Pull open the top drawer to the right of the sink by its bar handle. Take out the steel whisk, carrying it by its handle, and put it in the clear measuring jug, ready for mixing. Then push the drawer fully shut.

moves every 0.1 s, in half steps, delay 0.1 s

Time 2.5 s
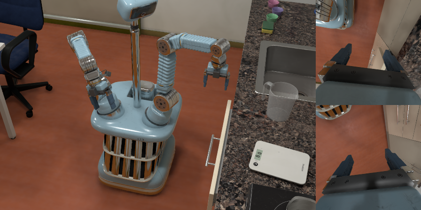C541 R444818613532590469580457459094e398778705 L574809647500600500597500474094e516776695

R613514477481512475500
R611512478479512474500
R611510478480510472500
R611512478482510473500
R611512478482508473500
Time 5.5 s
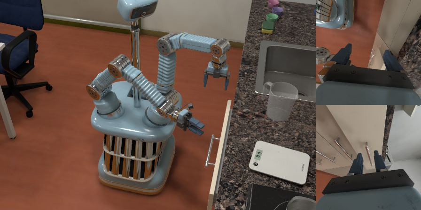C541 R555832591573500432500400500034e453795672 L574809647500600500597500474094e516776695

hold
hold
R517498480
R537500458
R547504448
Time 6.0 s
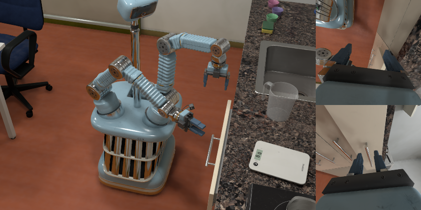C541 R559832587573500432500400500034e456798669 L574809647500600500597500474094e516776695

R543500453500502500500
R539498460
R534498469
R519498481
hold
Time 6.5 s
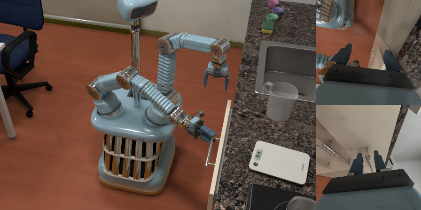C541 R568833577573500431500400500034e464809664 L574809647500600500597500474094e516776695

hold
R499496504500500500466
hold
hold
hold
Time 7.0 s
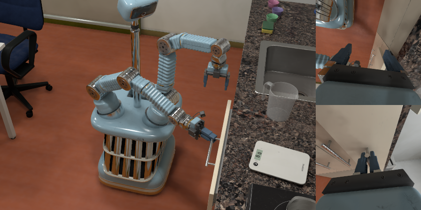C541 R568833577573501431501400500012e465809664 L574809647500600500597500474094e516776695

hold
hold
R495494503
R477494505
R456494513
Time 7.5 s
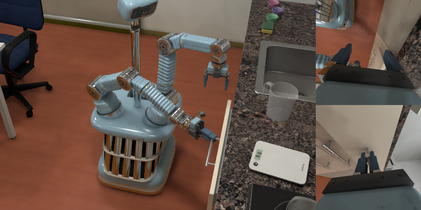C541 R567833577573500431500400500012e463808664 L574810646500600500597500474094e516776695

R430494519e449456508
R414494524e439450511
R403494527e429450512
R400494528e426452513
R400494528e427458516
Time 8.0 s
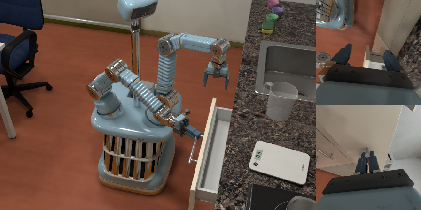C541 R545833584573500432500400500012e446795667 L574809646500600500597500474094e516776695

R400494528e428462520
R398494527e429466523
R398494527e430468527
R396494527500502500500e431472530
R396494527e432476534
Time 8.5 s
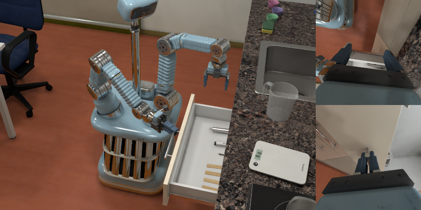C541 R518833591574500432500400500012e426786673 L574809647500600500597500474094e516776695

R396494527e431478536
R396494527e434480539
R405496525
R419496522
R440496516
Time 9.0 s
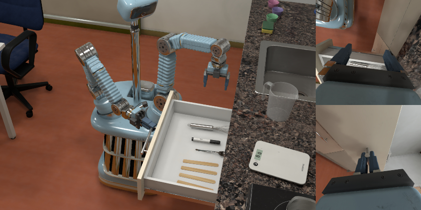C541 R494833597574500433500400500012e409781682 L574809647500600500597500474094e516776695

R456496511
R475496506
hold
hold
hold
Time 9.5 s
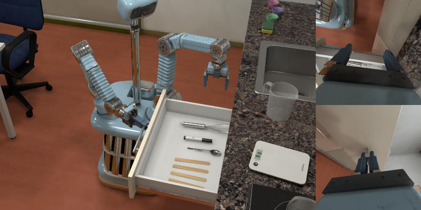C541 R488833599574500433500400500012e405781685 L574809647500600500597500474094e516776695

hold
hold
R494496500
hold
hold
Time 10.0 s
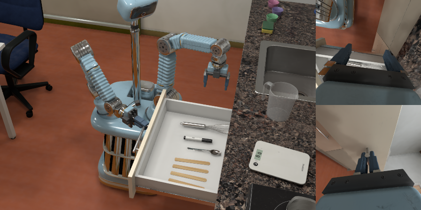C541 R488833599574500433500400500012e405781685 L574809647500600500597500474094e516776695

L493496496500510500460
L487496487501522498460
L482496479501532496460
L478494476499538496471
L475494473499540497500
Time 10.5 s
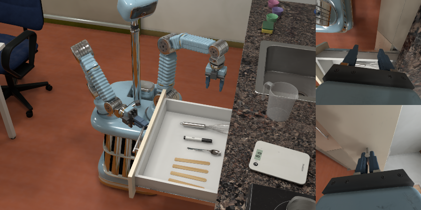C541 R488833599574500432500400500012e405781685 L571809642502600501589499455044e517776696

L474496470501540498500
L473498468501540496500
L471496467501540496500e505502497
L471496467499540496500
L472496465499540496500
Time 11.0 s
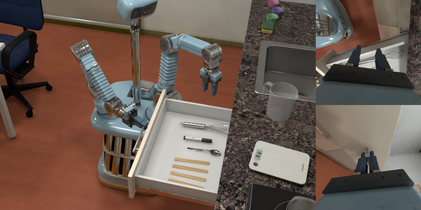C541 R488833599573500432500400500012e405781685 L564809634505600500567497426043e520777697

L470496465501540498500
L469496466501540498500
L469496466501540498500
L470496465501540496500
L470496465501540496500
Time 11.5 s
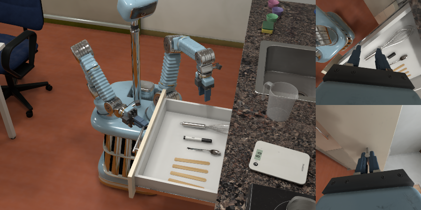C541 R488833599573500432500400500012e405781685 L557809624508600499536497407043e525777695

L470496465499540497500
L470496465499540497500
L470498465501540498500
L472500465501538496500
L473508468499538496500e508500484
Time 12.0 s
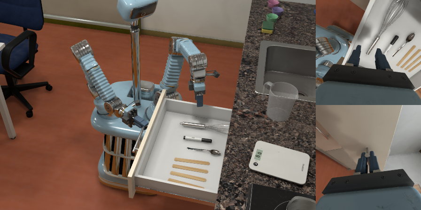C541 R488833599573500432500400500012e405781685 L550809614510599497500497400043e530777690

L476538471499538497500
L484566478499534497500
L491574489501524498500
L497560497501512498500
L499534502500506500500
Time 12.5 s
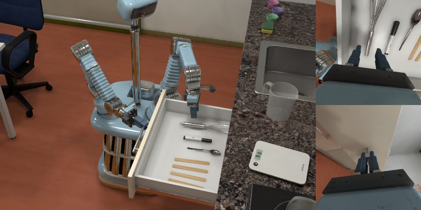C541 R488833599573500432500400500012e405781685 L546824609511599495475498403043e531777690

hold
L499496502
hold
hold
hold
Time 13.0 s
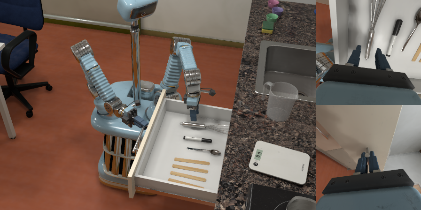C541 R488833599573500432500400500012e405781685 L546826609511599495474498403043e531777691

hold
L499494504
hold
hold
L497496501
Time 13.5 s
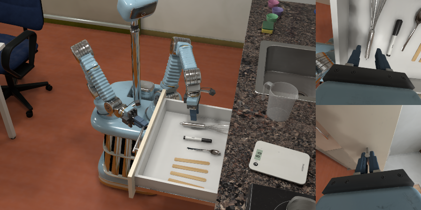C541 R488833599573500432500400500012e405781685 L546825609511599495474498403043e531777691

hold
hold
L496518501498498499500
L492540497
L494548498500498500500
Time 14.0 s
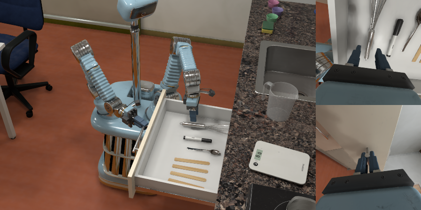C541 R488833599573500432500400500012e405781685 L546830608511599494475497403043e531777691

L498546499
L500542500
L501536498
L500520500
hold
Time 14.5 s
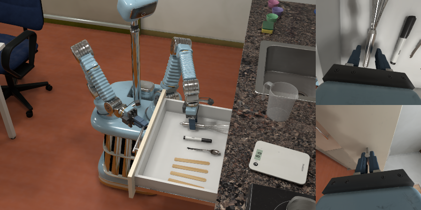C541 R488833599573500432500400500012e405781685 L546840608511599495476498403043e532777690

hold
L499494502500500500460
L499496502500500500460
L499496502500500500465
hold
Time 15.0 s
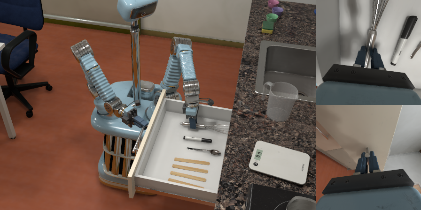C541 R488833599573500432500400500012e405781685 L546840608511599495476498403019e531777690

hold
hold
L497492501
L496466501497498501500e491498501
L489436501496498507500
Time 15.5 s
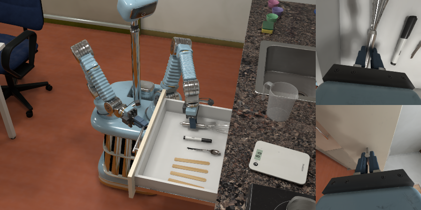C541 R488833599573500432500400500012e405781686 L546838608510599495476497403019e531777690

L468412500491496516500
L448404499485492527500
L433398499484492530500
L429406499487492527500
L435422499489494522500
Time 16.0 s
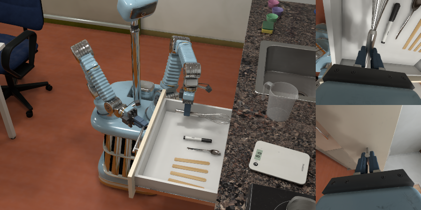C541 R488833599573500432500400500012e405781685 L533815607491598483484482403019e530777694

L449444500491496516500e492498504
L472468501
L489486503499500504500
hold
hold
